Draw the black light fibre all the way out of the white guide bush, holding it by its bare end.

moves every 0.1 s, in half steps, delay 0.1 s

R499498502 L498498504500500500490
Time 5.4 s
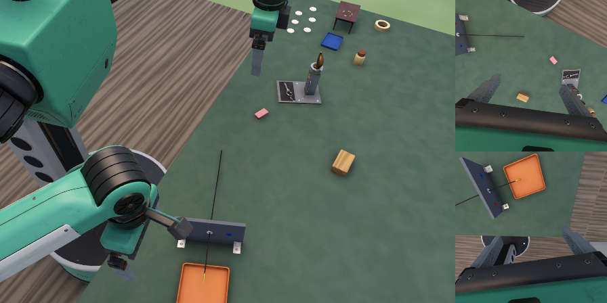C554 R469660311500600500476500403110e388619267 L524635411499600500525500597110e510595503

L496504500500492500500
L492514499500478500490
L485534494500464500500
L478554491498454499490
L471574486498448499500
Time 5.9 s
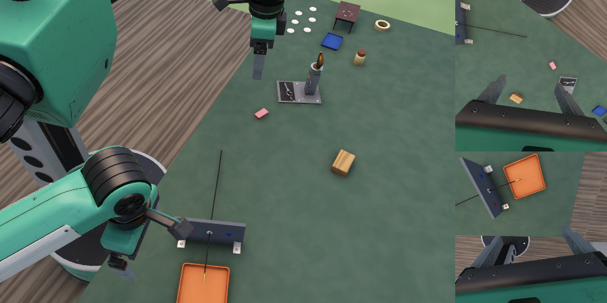C554 R469660311500600500476500403110e388619267 L522641410499600500505500600082e510595502

L466588483500444500490e508516486
L464598482500440500500
L464598482498440499491
L468596484498442499500
L470598485500440500490e513526471
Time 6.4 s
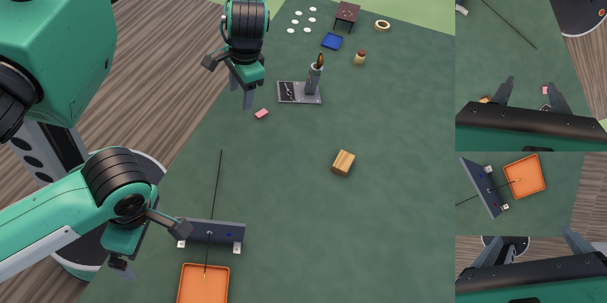C554 R469660311500600500476500403110e388619267 L513666405500600500453500588062e513600499

L471600486500440500500e512528466
R497498503 L473602486498440499490e513534469
L479598489498442499500e513540469
L482596492498442499500e511540468
L487582495498446499500
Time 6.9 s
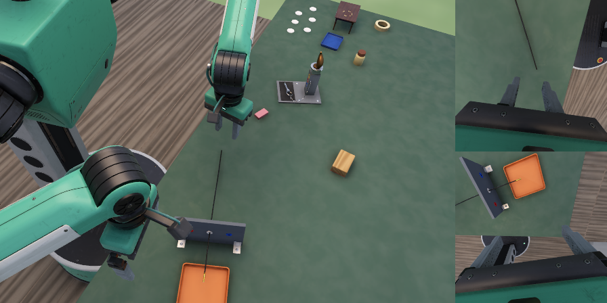C554 R469660311500600500476500403110e388619267 L506694400500600500413500550042e516609490

L490566498500452500500
L494546499500458500500
L496528500499464497500
L497516503499476497500
hold
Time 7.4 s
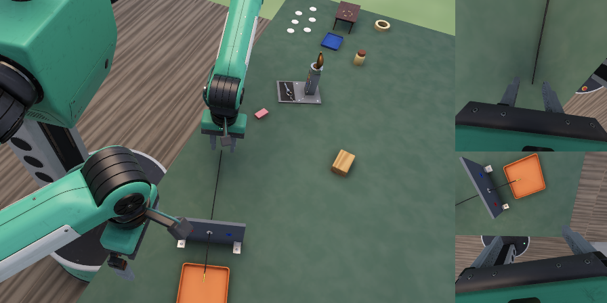C554 R469660311500600500476500403110e388619267 L504708399500600500401500511042e518616485

hold
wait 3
L498496504
hold
hold
L497498501500500500495
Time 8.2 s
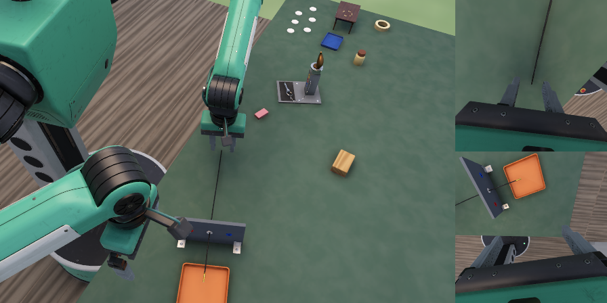C554 R469660311500600500476500403110e388619267 L504708400501600500400501510042e518616485

L497506501
L496514500500500500497
L495524502
L495528502500500500497
L496528500
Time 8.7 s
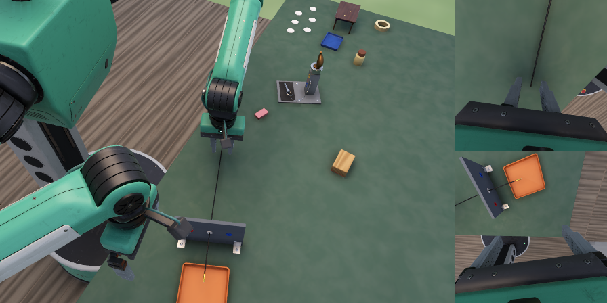C554 R469660311500600500476500403110e388619267 L504711399500600500400500510033e518618484

L497522501
L497516503
L498508504
L499504502
R499498502
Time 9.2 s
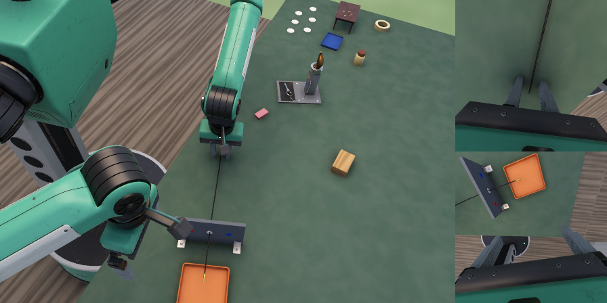C554 R469660311500600500476500403110e388619267 L503716399500600500400500510030e518621483

hold
hold
L499500502
L499498502500500500470
hold
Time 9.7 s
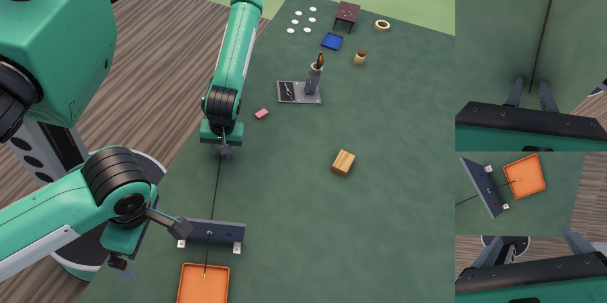C554 R469660311500600500476500403110e388619267 L503716399500600500400500510030e518621483

hold
hold
L499496502
L498488504
L498476504
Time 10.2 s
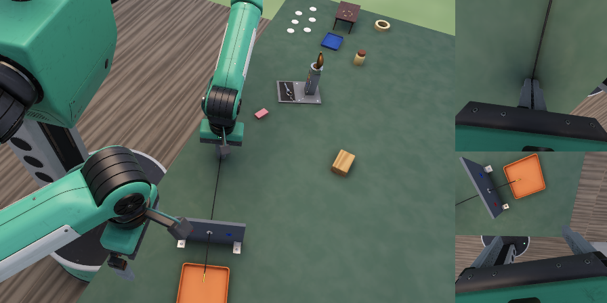C554 R469660311500600500476500403110e388619267 L503716399500600500400500510002e518621483

L498458510e496472514
L499450517e495466522
L500456520e495474522
L499472517e497486516
hold
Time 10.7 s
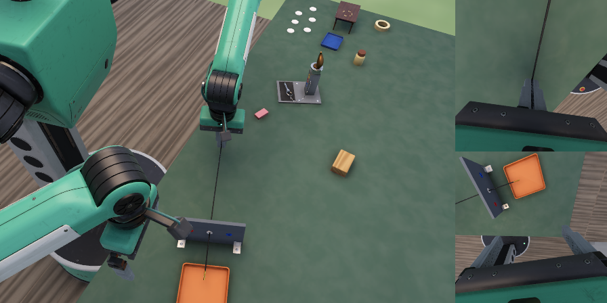C554 R469660311500600500476500403110e388619267 L503706403500600500400500510002e517615487

L498496504
hold
hold
L500492511
L502486520
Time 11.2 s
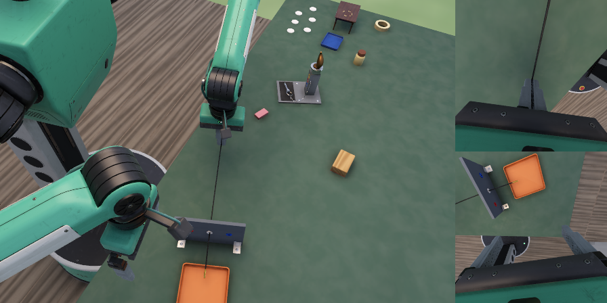C554 R469660311500600500476500403110e388619267 L503705403500600500400500510002e517614489

L502484540
L504486558
L508492569
L511496572
L510498563e488496558
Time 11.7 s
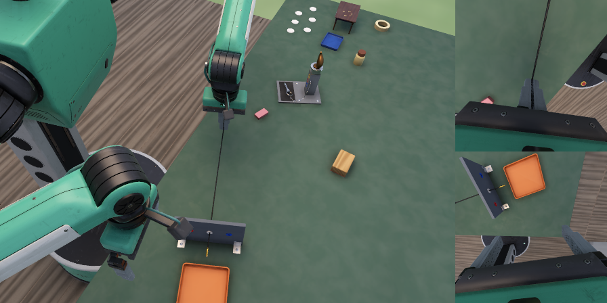C554 R469660311500600500476500403110e388619267 L505702416500600500400500510002e516612501

L507500555e488496549
L507500549e489500547
L510500548500502500500e489506547
L513502556e484502552
L515510563500502500500
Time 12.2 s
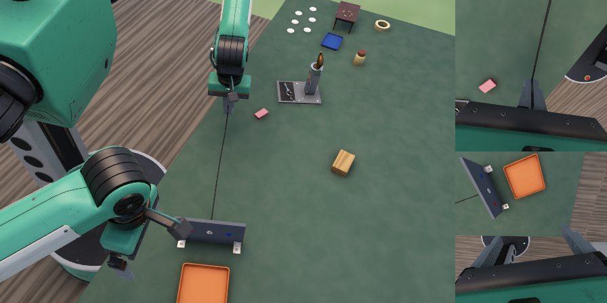C554 R469660311500600500476500403110e388619267 L509702431500600500401500511002e512611516

L515526561500504500500
L514544554
L509548534500502500500
L503546519500502500500
L501532507
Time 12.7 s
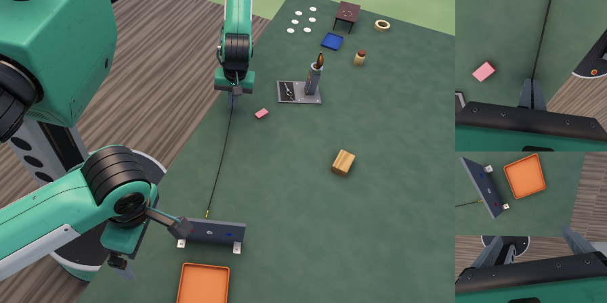C554 R469660311500600500476500403110e388619267 L512712443500600500401500513002e509617528

L501520503501502498500
L499508502
L497502501500500500500
hold
hold
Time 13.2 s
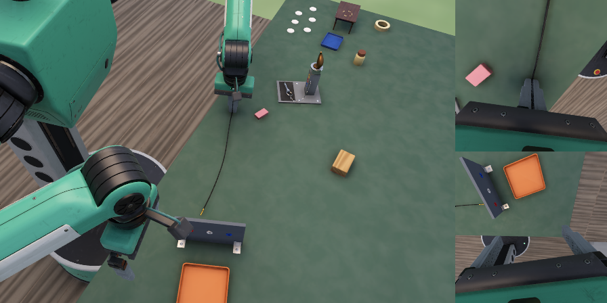C554 R469660311500600500476500403110e388619267 L512716444500600500401500514002e510620528

L497500501500500500528
hold
hold
L499498502
hold
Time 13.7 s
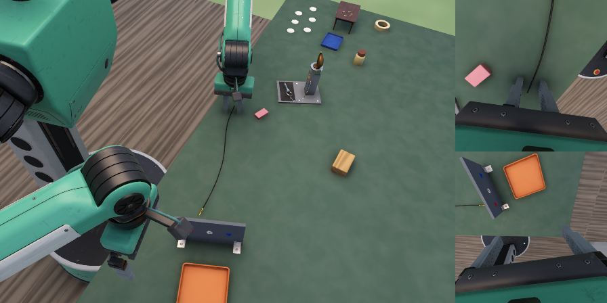C554 R469660311500600500476500403110e388619267 L512716444500600500401500514030e510620528

L499490502
L499480502
L499462502e494476504
L497442501e490466509
L497422501e485460515
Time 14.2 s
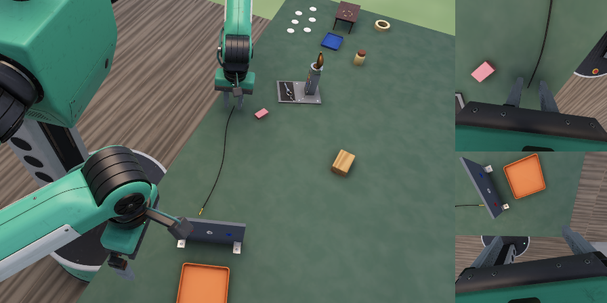C554 R469660311500600500476500403110e388619267 L513710444500600500401500514030e509617529

L497410501e481458518
L499414502e482460516
L499424502e485466511
L497448501e491480507
L497466501e494486504
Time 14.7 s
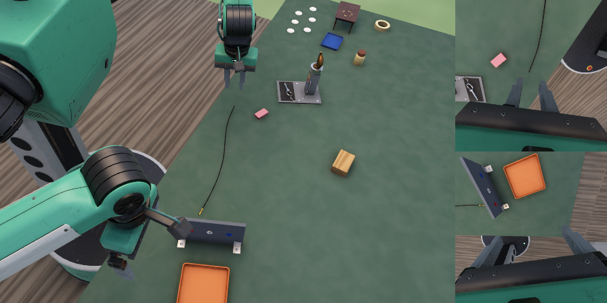C554 R469660311500600500476500403110e388619267 L512689444500600500401500514030e504606533

L499484502
hold
L499498502
hold
hold
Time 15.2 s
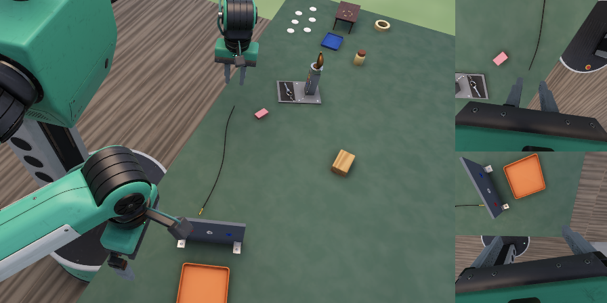C554 R469660311500600500476500403110e388619267 L512686444500600500401500514030e503604533

hold
hold
hold
hold
hold
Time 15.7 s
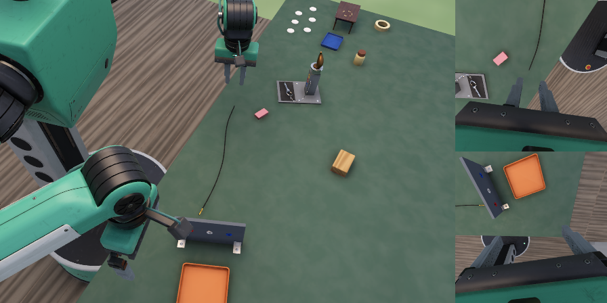C554 R469660311500600500476500403110e388619267 L512686444500600500401500514030e503604533

done
